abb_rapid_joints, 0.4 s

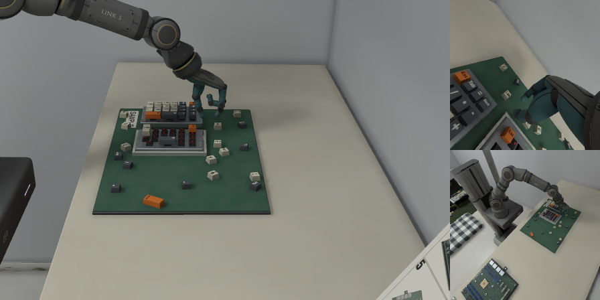R joints -54 34 -32 86 7 30 18, 555 255 59, 0 -1 -100, 99 15 0, 11, tips 13 23 104, 13 56 105, 6 36 57. Torso joints 424. Base. Camera 520 -911 607, 5 87 -48, 100 -4 3
MoveAbsJ [-53.9,33.9,-32.4,86.0,7.0,29.9,17.8], vmax, fine, tool0;
g_MoveTo 10.8;
Set_thumb [12.9,22.6,104.1];
Set_index [13.3,55.6,105.3];
Set_middle [5.6,36.3,57.0];
Set_torso [424.3];
Set_base [0.0,0.0,0.0];

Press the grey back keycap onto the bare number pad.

MoveAbsJ [-33.1,51.6,-14.0,55.9,15.4,36.5,-6.4], vmax, fine, tool0;
g_MoveTo 12.0;
Set_thumb [13.0,22.1,104.1];
Set_index [12.7,56.2,105.3];
Set_middle [5.6,36.4,61.7];
Set_base [0.0,-0.2,0.0];
